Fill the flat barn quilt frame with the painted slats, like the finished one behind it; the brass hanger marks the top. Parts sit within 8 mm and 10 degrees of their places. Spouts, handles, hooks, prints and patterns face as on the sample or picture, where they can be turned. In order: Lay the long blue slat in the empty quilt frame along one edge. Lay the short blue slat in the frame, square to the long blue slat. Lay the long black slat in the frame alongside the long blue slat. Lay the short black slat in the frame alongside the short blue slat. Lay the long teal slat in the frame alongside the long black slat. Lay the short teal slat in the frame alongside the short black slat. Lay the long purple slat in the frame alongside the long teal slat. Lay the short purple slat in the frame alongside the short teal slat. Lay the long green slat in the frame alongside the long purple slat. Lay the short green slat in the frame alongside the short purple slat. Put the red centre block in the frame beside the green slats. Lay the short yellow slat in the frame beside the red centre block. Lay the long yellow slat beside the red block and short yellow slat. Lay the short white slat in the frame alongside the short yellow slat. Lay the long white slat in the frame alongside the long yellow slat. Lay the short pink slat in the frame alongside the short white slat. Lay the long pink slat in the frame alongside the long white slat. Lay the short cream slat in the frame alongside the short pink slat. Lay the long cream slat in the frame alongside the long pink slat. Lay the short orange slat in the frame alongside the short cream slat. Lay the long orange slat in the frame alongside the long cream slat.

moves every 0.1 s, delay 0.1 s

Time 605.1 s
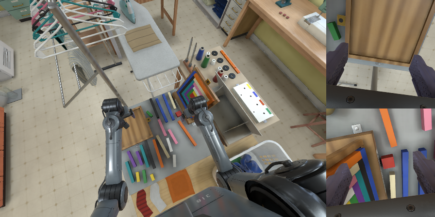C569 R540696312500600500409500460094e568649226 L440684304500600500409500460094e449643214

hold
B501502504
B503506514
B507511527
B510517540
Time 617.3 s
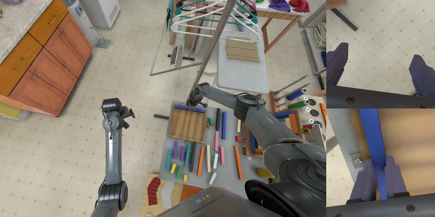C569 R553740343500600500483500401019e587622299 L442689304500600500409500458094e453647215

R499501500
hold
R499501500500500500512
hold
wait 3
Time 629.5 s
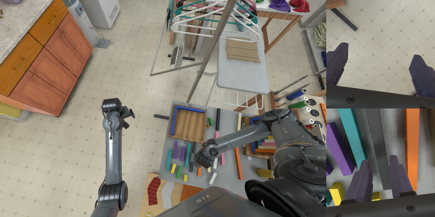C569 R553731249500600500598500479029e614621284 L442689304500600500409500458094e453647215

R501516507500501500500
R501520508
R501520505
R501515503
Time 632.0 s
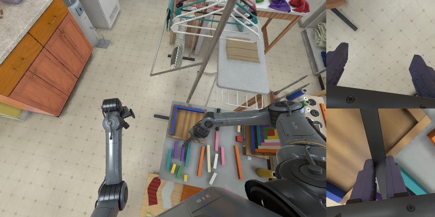C569 R554730290500600500562500422019e615615290 L442689304500600500409500458094e453647215

R500500564500534500500
R500500562501532500500
R500500556501529500500
R500501548500525500500
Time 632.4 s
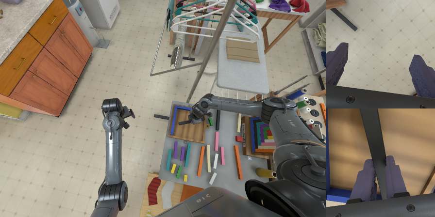C569 R553730318500600500516500401019e608616294 L442689304500600500409500458094e453647215

R500503536500519500500
R500504524501513499500
R501504513501507499500
R500503506500503500500
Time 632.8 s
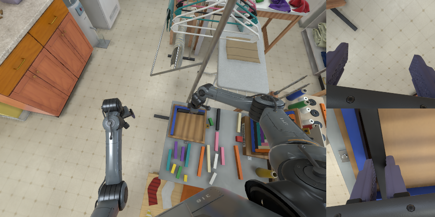C569 R553731335500600500485500401019e600619297 L442689304500600500409500458094e453647215

R500501503
hold
hold
hold
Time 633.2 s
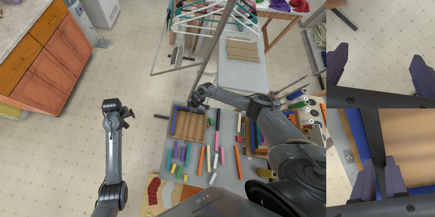C569 R553732337500600500483500402019e598619297 L442689304500600500409500458094e453647215

R500510499
R500518499
R499517499
R499511501
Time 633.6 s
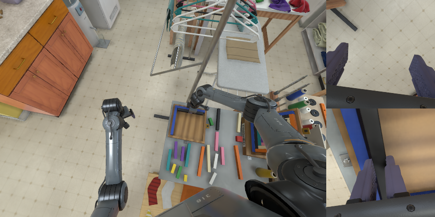C569 R553737336500600499483499401019e596621297 L442689304500600500409500458094e453647215

R499506503
R498503505500500500512
R497501504
hold
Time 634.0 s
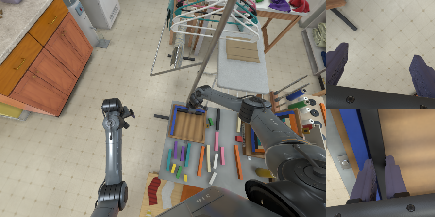C569 R552739337500600499483499401019e593622297 L442689304500600500409500458094e453647215

hold
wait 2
R500496500
R501491500500499500500
R503487500500498500500e511490504
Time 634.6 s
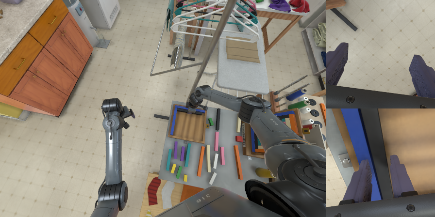C569 R552739338500600500483500401031e593622297 L442689304500600500409500458094e453647215

R507486498500495500500
R515488495500488500500
R525492492500480500500
R536496489500472500500
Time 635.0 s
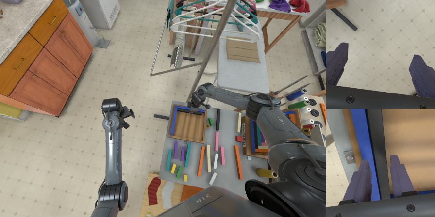C569 R555733337500600500493500400031e599618298 L442689304500600500409500458094e453647215

R544499487500466500500
R550500485500462500500
R551500485500460500500
R552500485500460500500
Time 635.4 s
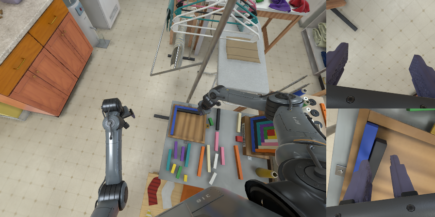C569 R574732332500600500541500409031e613610295 L442689304500600500409500458094e453647215

R551500485499460500500
R548500485499462500500
R543500487500465500500
R535501490500472500500
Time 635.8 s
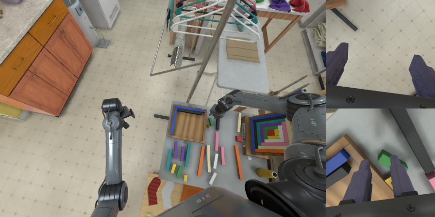C569 R596732326500600499585500448031e624602291 L442689304500600500409500458094e453647215

R526502493500480500500
R515502496500488500500
R507501498500495500500
R501501499500498500500
